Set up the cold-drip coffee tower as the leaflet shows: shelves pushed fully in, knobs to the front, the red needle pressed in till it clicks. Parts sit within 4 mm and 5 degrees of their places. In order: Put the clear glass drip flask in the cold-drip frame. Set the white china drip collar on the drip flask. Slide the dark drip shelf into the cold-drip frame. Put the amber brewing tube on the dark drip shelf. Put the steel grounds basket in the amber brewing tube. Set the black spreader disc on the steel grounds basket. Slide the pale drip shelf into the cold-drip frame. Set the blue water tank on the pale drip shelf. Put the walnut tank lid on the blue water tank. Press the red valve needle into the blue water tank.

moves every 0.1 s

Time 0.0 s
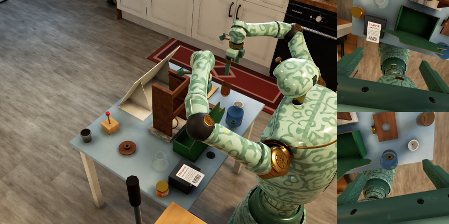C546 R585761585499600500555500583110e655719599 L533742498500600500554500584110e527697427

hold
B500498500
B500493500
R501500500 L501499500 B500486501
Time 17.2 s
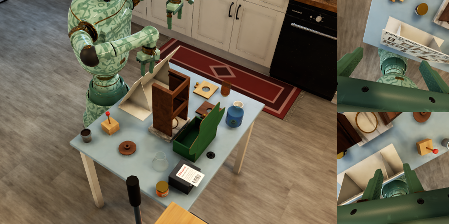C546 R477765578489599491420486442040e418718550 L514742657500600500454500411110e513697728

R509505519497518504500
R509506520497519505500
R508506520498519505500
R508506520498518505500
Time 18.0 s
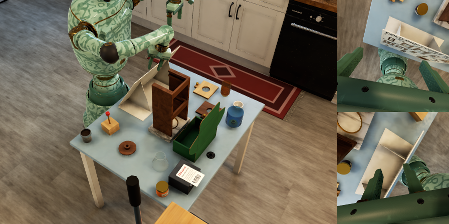C546 R485770595470595497405470493040e438721560 L514742657500600500454500411110e513697728

R509505521500518505500
R508505521501519505500
R508505521501519506500
R509506521501519506500e515517511
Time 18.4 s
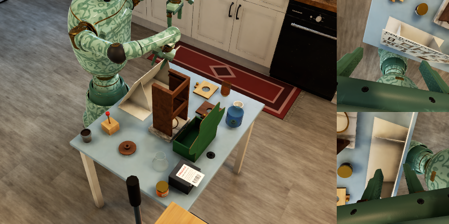C546 R489773604463593507409462518040e445725565 L514742657500600500454500411110e513697728

R510506522501518505500e513519510
R509506522502518505500
R509505522502519505500
R509505522502519504500
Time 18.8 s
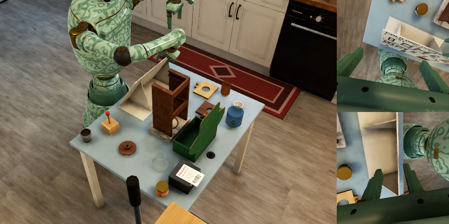C546 R494775613460589520421455541040e451732570 L514742657500600500454500411110e513697728

R509504520502516504500
R507504516502513503500
R504502509502508501500
hold
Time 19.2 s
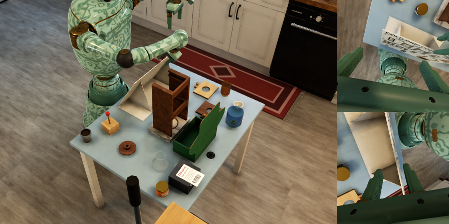C546 R496776618460587529430451552040e453738572 L514742657500600500454500411110e513697728

hold
hold
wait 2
R497505502
R494510505
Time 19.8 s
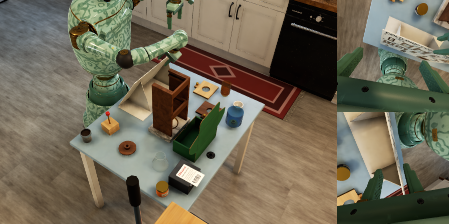C546 R496777618461587529430451551040e453739572 L514742657500600500454500411110e513697728

R492515506
R491516506
R490517507
R490516507
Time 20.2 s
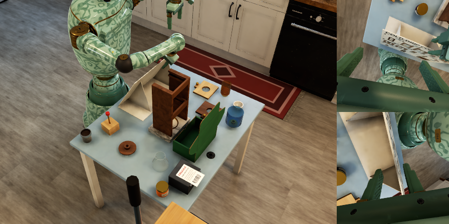C546 R493784621461587529430451551040e451745570 L514742657500600500454500411110e513697728

R491515506499499501500
R493512505
R496507503500500500500
R498502501
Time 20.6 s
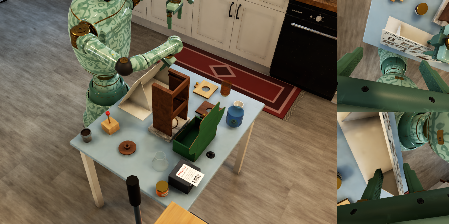C546 R490789623460587528430451551040e451749570 L514742657500600500454500411110e513697728

hold
R499499501500500500460
hold
R500500500
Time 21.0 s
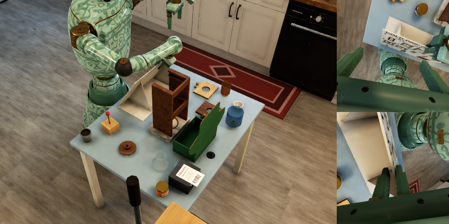C546 R490789623460587529430451551003e450749570 L514742657500600500454500411110e513697728

hold
hold
hold
R499497502500505499500
R499494505500510499500
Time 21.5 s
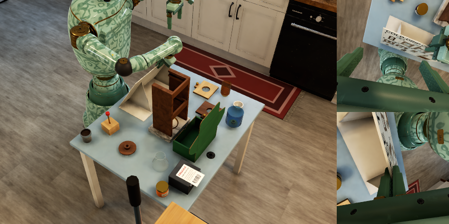C546 R490789623461587529431451553003e450749569 L514742657500600500454500411110e513697728

R497494509501515499500e494516496
R495497512501517501500e492521496
R495498513501518501500e492521497
R496499512500517501500
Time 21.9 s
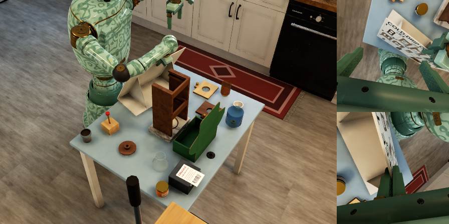C546 R489788628470587538446452569003e446757567 L514742657500600500454500411110e513697728

R497502509500513501500
R497505506501508501500
R499503503501504501500
R500501501
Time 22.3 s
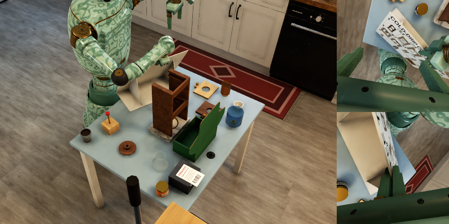C546 R488789630475587543457451575003e445762567 L514742657500600500454500411110e513697728

hold
hold
R500499500500500500500
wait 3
R499499501500500500537
hold
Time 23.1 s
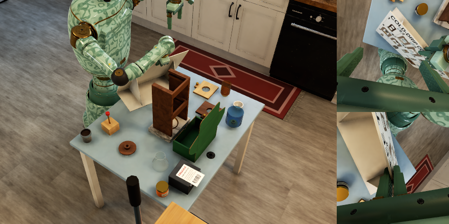C546 R488789631475587543457451576020e445761567 L514742657500600500454500411110e513697728

R499500500
hold
hold
hold
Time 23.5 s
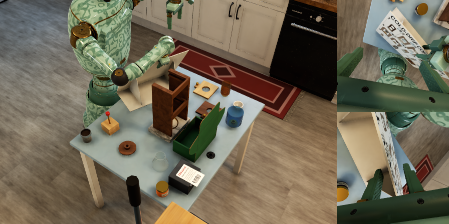C546 R488789630475587543457451576040e445762567 L514742657500600500454500411110e513697728

R502493497500500499500
R504486493
R506479489
R506475487500500500540
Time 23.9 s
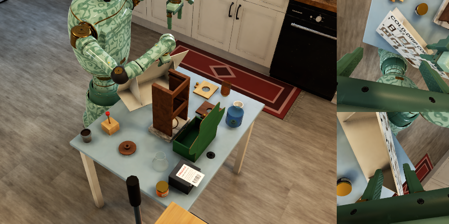C546 R490783627476587543456451575040e445758566 L514742657500600500454500411110e513697728

R503473482499498500540
R497474477498495500540
R482484469496490501500
R468494462494486502500
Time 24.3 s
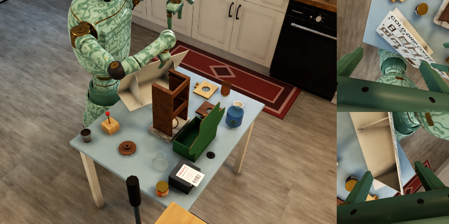C546 R486775616471589536449454573082e443747562 L514742657500600500454500411110e513697728

R460499458493484502500
R459500457492483501500
R460500457492483501500e467480479
R460500458492483501500
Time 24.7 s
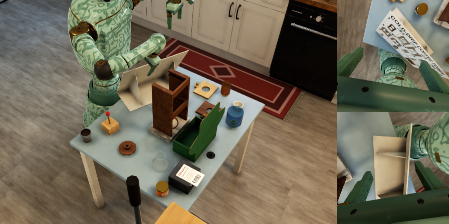C546 R469775598464591519434460563082e430738552 L514742657500600500454500411110e513697728

R460500458492483500500
R461500457492483500500
R462499457492483499500
R462499457492483499500
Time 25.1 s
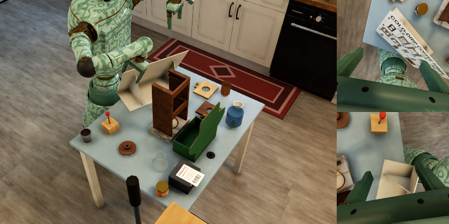C546 R452775581463593500419468550082e413730546 L514742657500600500454500411110e513697728

R461499458492483499500
R462500457492483498500
R466501456492482497500
R471503455492482497500
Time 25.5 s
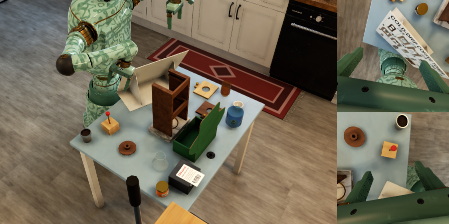C546 R437775563469593481408476531082e391725543 L514742657500600500454500411110e513697728

R482508454492481497500
R494514454492481496500
R510520456493482496500
R523524459493484496500
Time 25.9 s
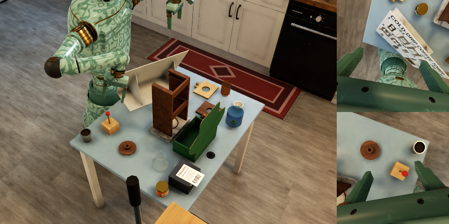C546 R437782544481592466402483509082e378729544 L514742657500600500454500411110e513697728

R533526464494485496500
R539527468495487496500
R541527471496488495500
R541527472496488495500e523504498
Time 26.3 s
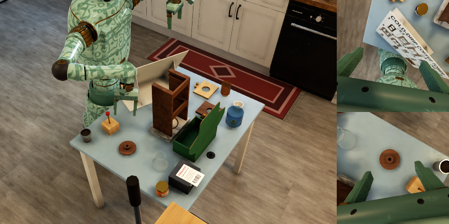C546 R453793530492590458401487492082e385732542 L514742657500600500454500411110e513697728

R541527472496488494500
R541526472496488494500
R542526472496487494500
R542527472497487495500
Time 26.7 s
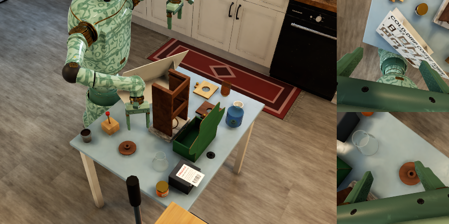C546 R469804518505588453403492475082e396735542 L514742657500600500454500411110e513697728

R542527473497488494500
R541527474497488494500
R539525475497488494500
R537523477498489494500
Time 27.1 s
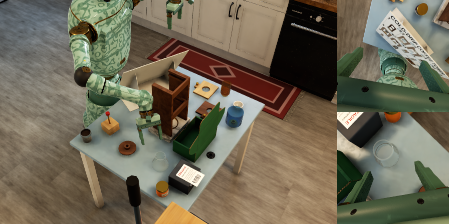C546 R486815506518586452408497460082e408742544 L514742657500600500454500411110e513697728

R529518482498492495500
R519512489498494497500
R510506495
hold
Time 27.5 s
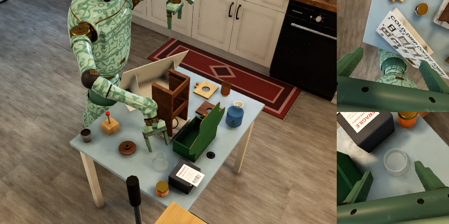C546 R493820501524584452411499454082e414747546 L514742657500600500454500411110e513697728

hold
R500499500500500499500
hold
R499500500
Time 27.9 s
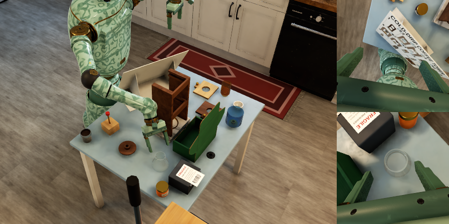C546 R493820501525584452411500454082e414747546 L514742657500600500454500411110e513697728

R499505495
R500510489
R502514487
R503516488
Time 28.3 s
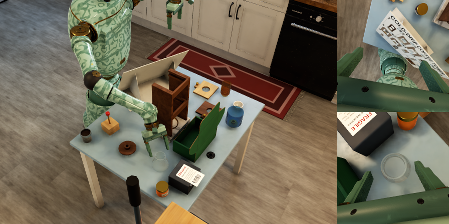C546 R493825497525584452411500454082e417750547 L514742657500600500454500411110e513697728

R503515490
R503512492
R502507496
R501502499
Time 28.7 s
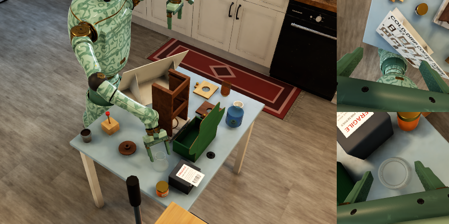C546 R495829494525584452411500454082e421755549 L514742657500600500454500411110e513697728

hold
R499499500500500499460
R499500500500500499460
R499500500500500500460
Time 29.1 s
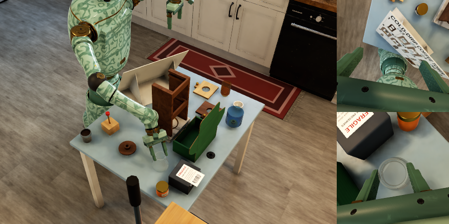C546 R494829494525584452411501454052e420755549 L514742657500600500454500411110e513697728

R500500500500500500490
R500500500500500500490
R499500500500500500490
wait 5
R500491500
R500482501
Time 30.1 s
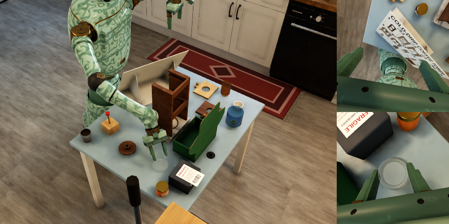C546 R494828494525584452411500454052e420754549 L514742657500600500454500411110e513697728

R499472504500499500500
R495466508500498500500
R490464516500496500500
R485466526500494500500
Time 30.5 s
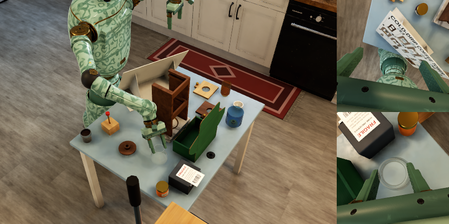C546 R492816498527584453413500451052e413746545 L514742657500600500454500411110e513697728

R480467534500492500500
R477468539500491500500
R476470541501490500500
R476472542501489501500
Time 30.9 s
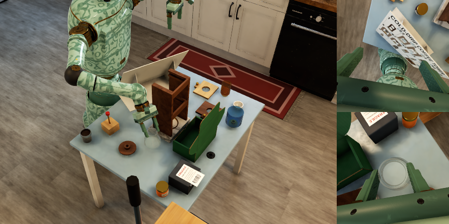C546 R483802513533584456419500441052e396738542 L514742657499600500454500411110e513697728

R476476544500488501500
R476481547500487500500
R475489550501486500500
R475497551501484500500
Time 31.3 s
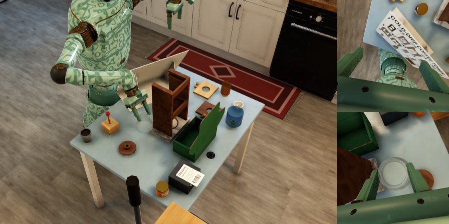C546 R474795533540584463432500427052e381737543 L514742657499600500454500411110e513697728

R477506551500483500500
R480513551500483500500
R488517552501484500500
R499519552501487501500e516502497
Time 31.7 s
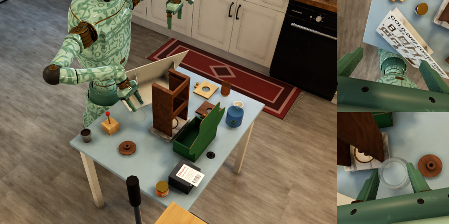C546 R466800554548584473451500413052e374740544 L514742657500600500454500411110e513697728

R517518545500494501500e543497493
R534514534500502500500e564497495
R545511524501507500500e572498501
R549509518500509500500
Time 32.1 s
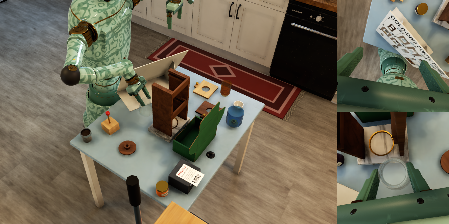C546 R479806568547584473451500413052e397739542 L514742657500600500454500411110e513697728

R545513510500509500500
R539517504500507499500
R526519498500504499500
R514516495
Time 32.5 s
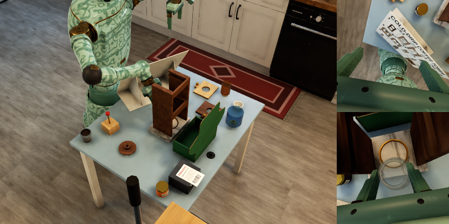C546 R495813571544584468442500418052e417742546 L514742657500600500454500411110e513697728

R505509496
hold
hold
hold
hold
